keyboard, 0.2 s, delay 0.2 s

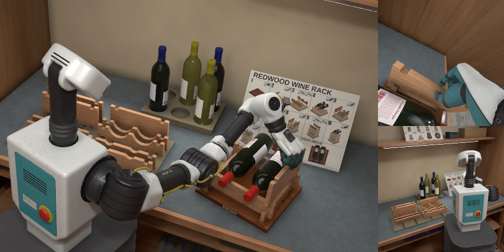R 432 1069 1227, 4 100 -4, 79 -6 -62, 1, tips 15 35 124, 16 60 125, 6 44 67, -9 40 59, -20 38 55. Base. Camera 1262, 6 61 79, 100 -10 0

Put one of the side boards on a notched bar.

> f8 x1
